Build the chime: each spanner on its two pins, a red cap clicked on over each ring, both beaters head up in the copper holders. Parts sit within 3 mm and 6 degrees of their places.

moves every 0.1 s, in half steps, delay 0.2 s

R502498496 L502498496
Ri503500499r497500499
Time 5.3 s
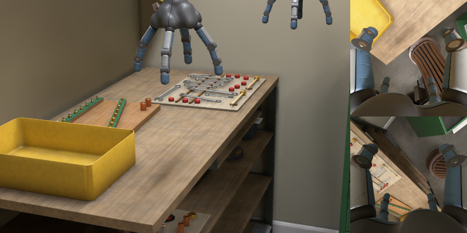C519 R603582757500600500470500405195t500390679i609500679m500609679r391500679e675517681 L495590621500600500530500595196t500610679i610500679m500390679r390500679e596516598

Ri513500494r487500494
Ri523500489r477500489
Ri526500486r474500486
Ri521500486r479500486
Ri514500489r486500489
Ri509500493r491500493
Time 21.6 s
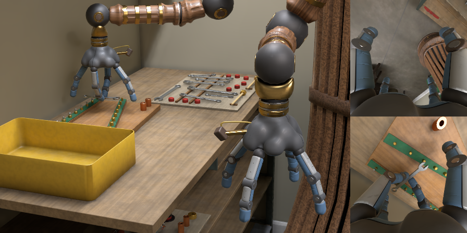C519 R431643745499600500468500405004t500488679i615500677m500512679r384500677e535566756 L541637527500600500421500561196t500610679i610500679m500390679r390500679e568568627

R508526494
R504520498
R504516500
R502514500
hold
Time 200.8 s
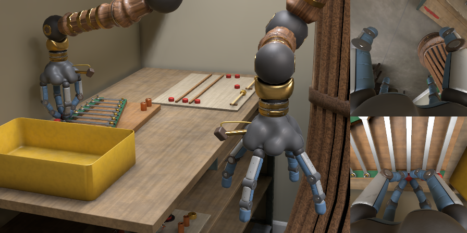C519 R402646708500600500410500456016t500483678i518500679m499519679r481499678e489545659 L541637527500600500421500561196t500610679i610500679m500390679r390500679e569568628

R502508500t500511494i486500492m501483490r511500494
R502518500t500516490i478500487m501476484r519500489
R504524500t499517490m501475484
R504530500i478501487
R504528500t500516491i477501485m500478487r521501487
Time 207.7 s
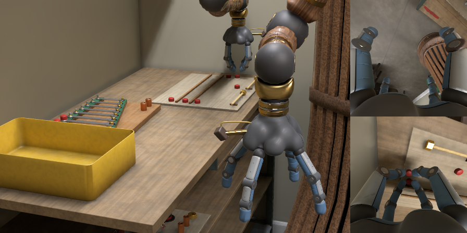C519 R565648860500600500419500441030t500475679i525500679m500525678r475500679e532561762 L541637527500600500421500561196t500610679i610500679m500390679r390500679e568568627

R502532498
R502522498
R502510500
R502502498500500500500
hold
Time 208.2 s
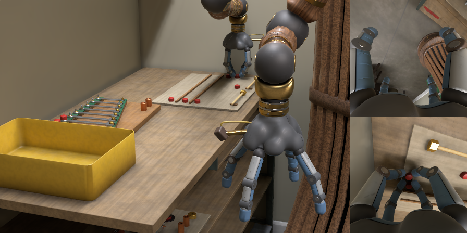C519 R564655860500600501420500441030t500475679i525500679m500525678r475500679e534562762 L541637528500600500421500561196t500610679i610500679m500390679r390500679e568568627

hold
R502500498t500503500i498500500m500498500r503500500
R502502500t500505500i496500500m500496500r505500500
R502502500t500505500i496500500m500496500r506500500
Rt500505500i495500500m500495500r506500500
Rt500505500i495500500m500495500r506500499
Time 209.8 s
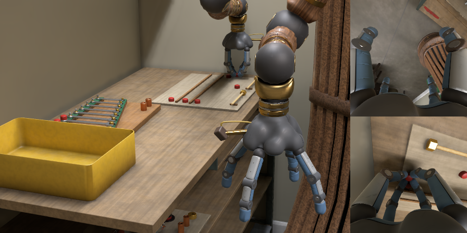C519 R564654859500600501419500441016t500483679i518500678m500519679r482500679e532562762 L541637528500600500421500561196t500610679i610500679m500390679r390500679e568568627

R426474430e456526422
R424476428498504500500e458522420
R422476428e466520420
R422476430498502500500e474518423
R422478430498502502500e478516425
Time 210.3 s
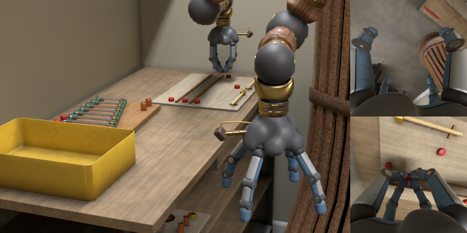C519 R545644842500600501418501443016t500483679i518500678m500519678r482500679e522569743 L541637527500600500421500561196t500610679i610500679m500390679r390500679e568568627

R422478428498502502500e480512427
R422480426e482510429
R420482428498502500500e484506431
R420486426496504500500e485504433
R420488426e483500435
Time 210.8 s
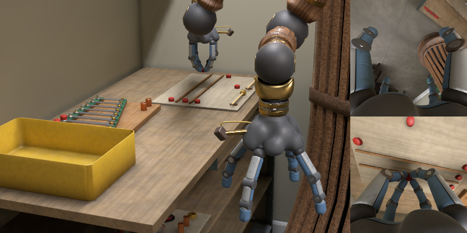C519 R523638823500600502417501444016t500483679i518500678m500519678r482500679e517573720 L541637527500600500421500561196t500610679i610500679m500390679r390500679e568568627

R420490426498502502500e483498437
R420492428498504502500i492499496r509499496e483494437
R420494426e481492439
R420496426498502500500e481488441
R420498426498502500500e481486443
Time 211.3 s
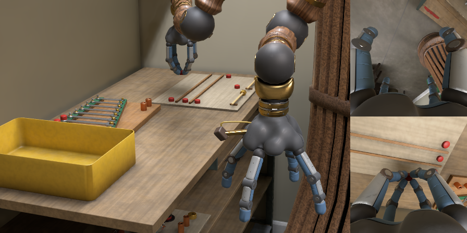C519 R501636803500600501415501447016t500483679i518500678m500519678r482500679e513574701 L541637527500600500421500561196t500610679i610500679m500390679r390500679e568568627

R420498428e481484445
R422498428498502500500e483482449
R420498428e483480449
R422498428500502502500e483480451
R422500426498504502500e482478453
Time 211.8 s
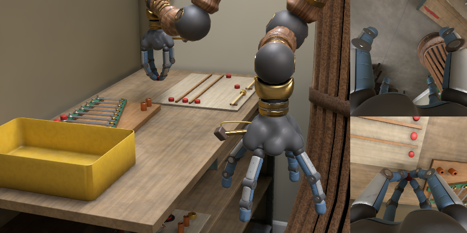C519 R478636782500600501414501448016t500483679i518500678m500518678r482500679e509571684 L541637527500600500421500561196t500610679i610500679m500390679r390500679e568568627

R422500426e482476457
R422500428500502500500e482476459
R422502428500502500500e482476463
R422502428500502500500e482476467
R422502428500502500500e482474469
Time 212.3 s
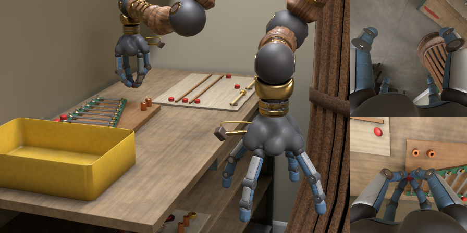C519 R455637762500600500413500451016t500483679i518500678m500518678r482500679e505565671 L541637527500600500421500561196t500610679i610500679m500390679r390500679e569568627

R422502430500502502500e479474473
R422504428500502502500e479474477
R424506428500504502500e479474481
R422504426e477472485
R422504428500502500500e475472489
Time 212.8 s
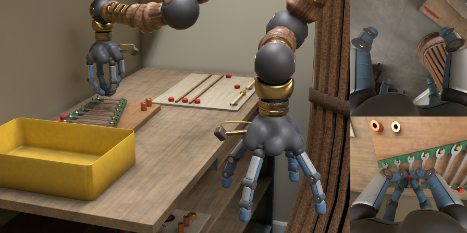C519 R433638742500600500412501453016t500483679i518500678m500518678r482500679e500558663 L541637527500600500421500561196t500610679i610500679m500390679r390500679e569568628

R426506430500502500500e472472495
R431506434500502502500e472472497
R441506445500502502500
R454506458
R473510473
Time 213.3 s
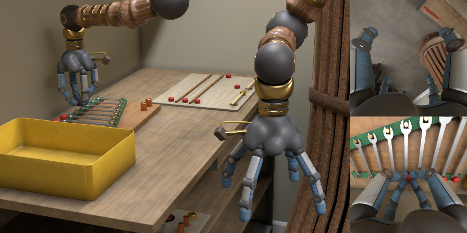C519 R412641723501600500411501455016t500483679i518500678m500518678r482500679e493550660 L541637527500600500421500561196t500610679i610500679m500390679r390500679e569568628

R487510483
R496506494
R502500498
hold
hold
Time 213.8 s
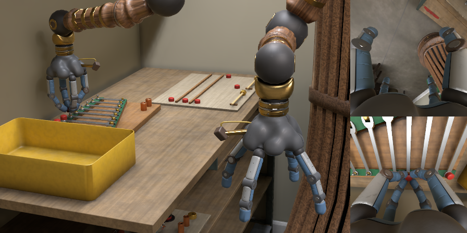C519 R405644718501600500411501455016t500483679i518500678m500518678r482500679e490548662 L541637527500600500421500561196t500610679i610500679m500390679r390500679e569568628

hold
hold
Rt500507496i493499497m501492496r509500496
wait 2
R502502502
R500506504
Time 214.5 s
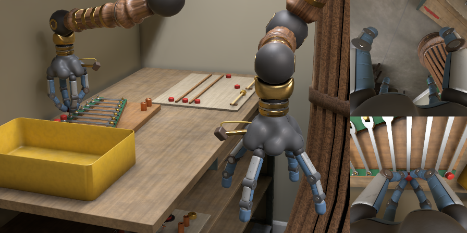C519 R406644718500600500411500455016t500483678i519500679m500519678r483500679e490548662 L541637527500600500421500561196t500610679i610500679m500390679r390500679e569568628

R500506504
R502506500
hold
Ri491500496m499492496
hold
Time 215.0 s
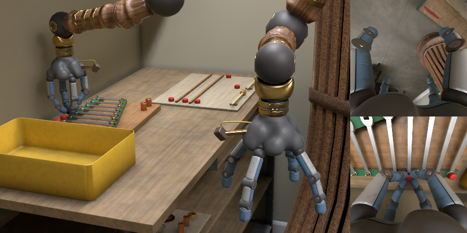C519 R405646719500600500411500455016t500483678i519500679m501519678r483500679e490548663 L541637527500600500421500561196t500610679i610500679m500390679r390500679e569568628

hold
R502508500t500511494i486499492m500486492r514499491
R502520500t500516491i479499487m500479487r522499486
R504524500i478499487m500478487r522499486
R504528500i478500487
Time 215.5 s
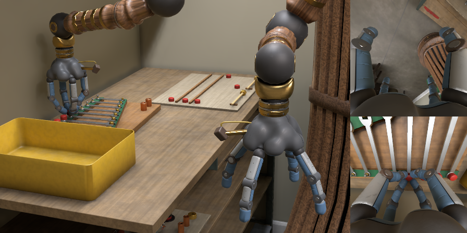C519 R405647719500600500411500455016t500483678i518500679m500518678r483500679e490549664 L541637527500600500421500561196t500610679i610500679m500390679r390500679e569568628

R504528500r523500486
R504524500
R504508500
R504494500e498494492
R504494500
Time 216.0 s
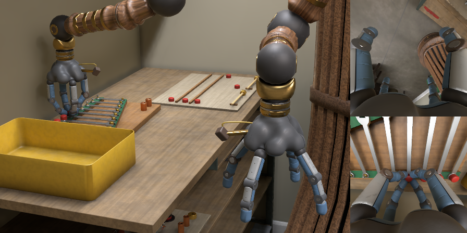C519 R405648719500600501411500455015t500483678i518500678m500518677r483500678e490549665 L542637527500600501421500561196t500610679i610500679m500390679r390500679e569568627

R504496500
hold
hold
R504496500t500512493i483500490m500484491r517500490
R504494500t500504498i494500497m500494497r506500497
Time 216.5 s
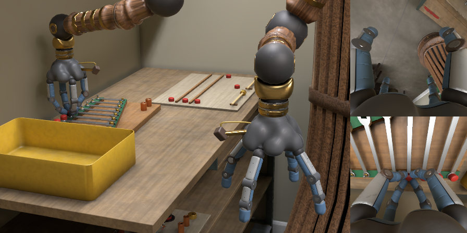C519 R405647719500600500411500455015t500483678i518500678m500518678r484500678e490548663 L541637527500600500421500561196t500610679i610500679m500390679r390500679e569568628

Rt500499500i501500500m500500499r499500500
R504492500t500498500i501500500m500501500r499500500
R510474505i501500499m500501499r498500499
R519460513t500497499i502500499m500501499r498500499
R542468536t500495500i505500500m500504500r494500500
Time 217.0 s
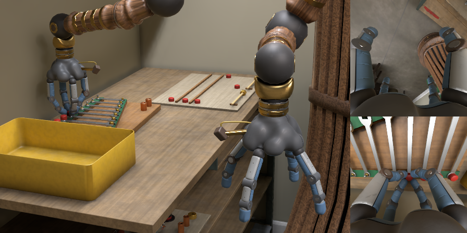C519 R405646719500600500411500455019t500482679i520500679m501520678r482501679e490548663 L541637527500600500421500561196t500610679i610500679m500390679r390500679e569568628

R565482557i504500501e518518499
R576490570t500497501e520520503
R580492572e520522509
R580492572m499501501e517524515
R580492570t500499500i501500500r499499501e517524517
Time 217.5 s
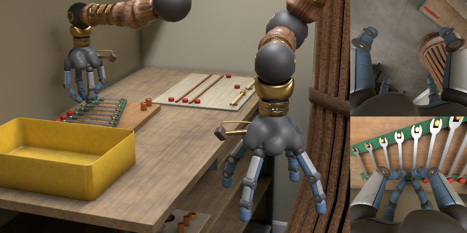C519 R420640733500600500411500455028t500476679i524500679m501524678r476501678e494552661 L541637527500600500421500561196t500610679i610500679m500390679r390500679e569568628

R578490570e515522521
R580490572e513520525
R578492572500502500500e513520529
R580494572e512522533
R578494570e510520535
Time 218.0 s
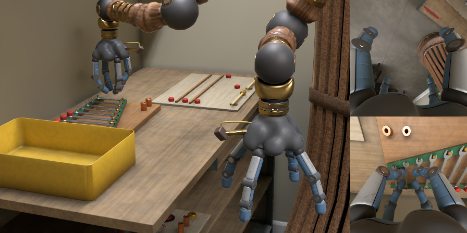C519 R441637753500600500411500455030t500475679i525500679m500525679r475500679e499559666 L541637527500600500421500561196t500610679i610500679m500390679r390500679e569568628

R580494570e510520537
R578494570e510518541
R580496572e510518545
R578498572e508518546
R580498570e509518549
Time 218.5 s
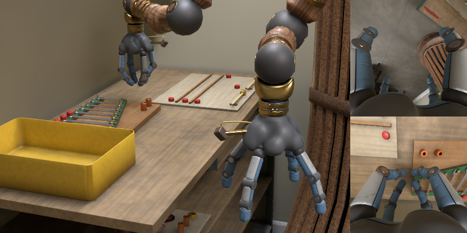C519 R463636773500600500410500456030t500475679i525500679m500525679r475500679e503564675 L541637527500600500421500561196t500610679i610500679m500390679r390500679e569568627

R580496570e509514551
R580498572e511512555
R578500570e511512557
R578500570e511510559
R580500570e511508561
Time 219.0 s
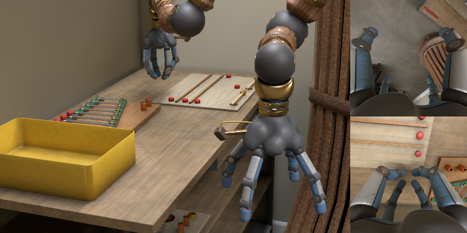C519 R484636793500600500410500456030t500475679i525500679m500525679r475500679e505569690 L541637527500600500421500561196t500610679i610500679m500390679r390500679e568568627

R580500570e511506563
R580502570e511504565
R578502570e513502567
R578504572e512498569
R578506570e512494571
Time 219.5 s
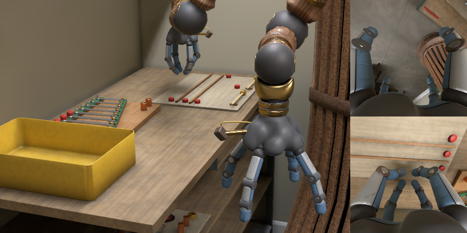C519 R506637813500600499410500456030t500475679i525500679m500525679r475500679e508571708 L541637527500600500421500561196t500610679i610500679m500390679r390500679e568568627

R578508570e514492571
R578510570e518490573
R578510570e520488575
R578510570e522484577
R578510570e524480577
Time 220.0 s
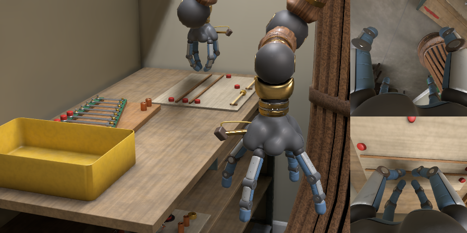C519 R527640833500600499410500456030t500475679i525500679m500525679r475500679e512569729 L541637527500600501421500561196t500610679i610500679m500390679r390500679e568568627

R576512570e528478580
R573512568e532476576
R569510562e534476572
R555512551
R542516540
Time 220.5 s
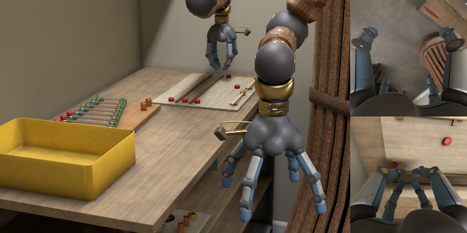C519 R548644853500600499410499456030t500475679i525500679m500525679r475500679e520563751 L541636528500600500421500561196t500610679i610500679m500390679r390500679e568568627

R525516523502500500500
R511516511
R504508502
R502500500
hold
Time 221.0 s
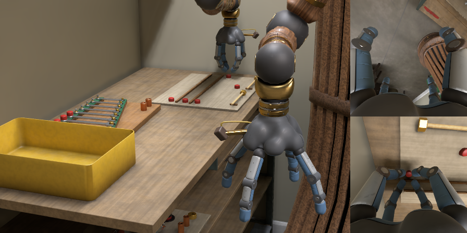C519 R556649861499600499410499456030t500475679i525500679m500525679r475500679e527559763 L541637527500600500421500561196t500610679i610500679m500390679r390500679e568568627

hold
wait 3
Rr496500500
hold
Rr496500500
Rr496500500
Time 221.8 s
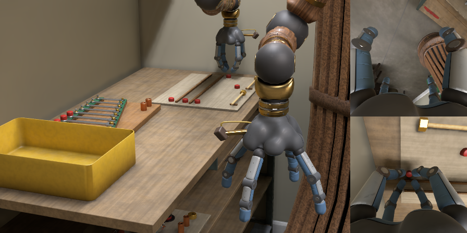C519 R556649861500600500410500456030t500475679i525500679m500525679r475500679e527559762 L541637527500600500421500561196t500610679i610500679m500390679r390500679e568568627

Rr496500500
Rr496500500
Rr496500499
Rr496500499
Rr496500499
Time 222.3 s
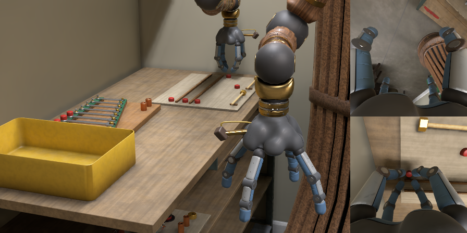C519 R556649861500600500410500456030t500475679i525500679m500525679r468500679e527559762 L541637527500600500421500561196t500610679i610500679m500390679r390500679e568568627

Rr495500500
Rr495500500
Rr494500500
R502502500500498500500r495500500
R498516500500490500500r494500501
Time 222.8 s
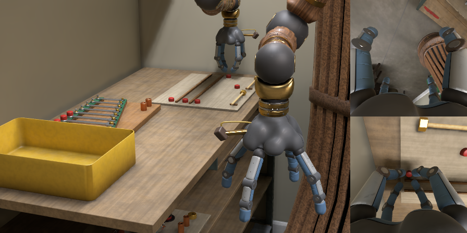C519 R556649861500600500410500456030t500475679i525500679m500525679r462500678e527559762 L541637527500600500421500561196t500610679i610500679m500390679r390500679e568568627

R496530498500482500500r494500501
R498530498
R500522498502496500500
R500510498
hold
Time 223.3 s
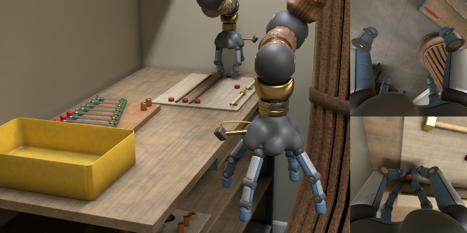C519 R555654861500600500414500448030t500475679i525500679m500525679r454500679e530560763 L541637527500600500421500561196t500610679i610500679m500390679r390500679e568568627

R502498500
hold
Rt500505500m500496500
Rt500507499
Rt500507499
Rt500507499m500496500
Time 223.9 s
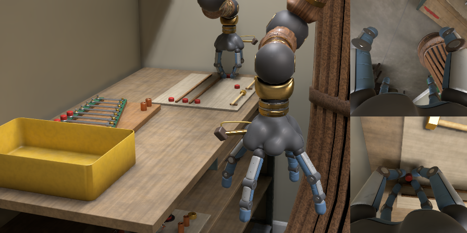C519 R555655861500600500415500448028t500476679i525500679m500524679r453500679e530560762 L541637527500600500421500561196t500610679i610500679m500390679r390500679e568568627

Rt500507499m500496500
Rt500507499
Rt500507499m501495499
Rm501494498
Rt500507498
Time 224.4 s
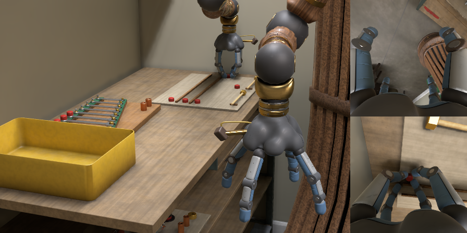C519 R555655861500600501415500448017t500484679i525500679m500521680r453500679e530560762 L541637527500600500421500561196t500610679i610500679m500390679r390500679e568568627

Rt500509497
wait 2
Rm500492497
R502500498
R502488496
R504476494
R517478485e492502494
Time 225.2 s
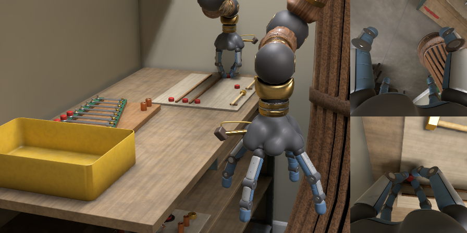C519 R555654861500600500415500448016t500488680i525500679m500524682r453500679e530560762 L541637527500600500421500561196t500610679i610500679m500390679r390500679e568568627

R529490474498500500500t500507497
R527504475
R517514485t500507497m500490496
R508518494
R504516498
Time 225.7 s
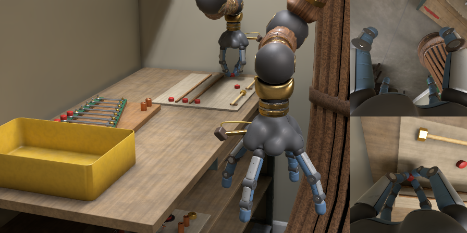C519 R560652856500600500415500448016t500489680i525500679m500524683r453500679e529562759 L541637527500600500421500561196t500610679i610500679m500390679r390500679e568568627

R502508500
R502504498
hold
hold
Rt500503498i498500500m500492496r503500500
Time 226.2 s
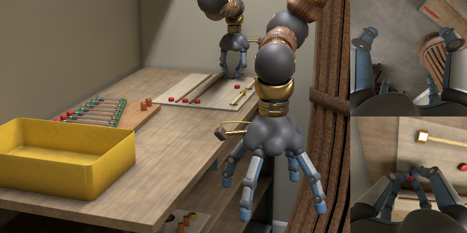C519 R560655856500600500415500448016t500489681i525500679m500524682r453500679e530563759 L541637527500600500421500561196t500610679i610500679m500390679r390500679e568568627

Ri496500500r505500500
Ri495500500
R502504500i495500500r505500500
Ri495500500m500493497r505500500
Ri495500500r505500500
Ri497500500r505500500
Ri500500499r505500500
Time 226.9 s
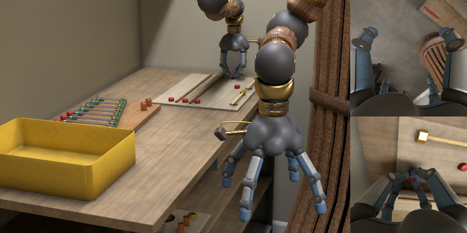C519 R560655856500600500415500448017t500488681i519500679m500524682r460500679e530563759 L541637527500600500421500561196t500610679i610500679m500390679r390500679e568568627

Rr505500500
Rr505500500
Rr505500500
Rr505500500
Rr505500500
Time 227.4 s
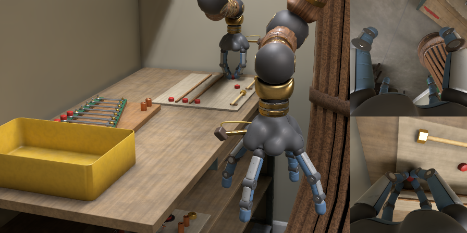C519 R560655856500600499415500448017t500488681i519500679m500524682r467500679e530563759 L541637527500600500421500561196t500610679i610500679m500390679r390500679e568568627

Rr506500500
Rr506500500
Rr506500499
Rr506500499
Rr505500500
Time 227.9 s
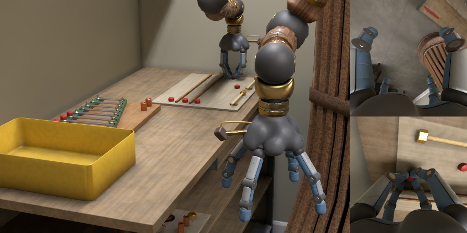C519 R560655856500600500415500448017t500488681i519500679m500524682r475500679e530563759 L541637527500600500421500561196t500610679i610500679m500390679r390500679e568568627

Rr504500500
Rr505500500
Rr505500500
Rr505500500
Ri499500499m500492496r501500499
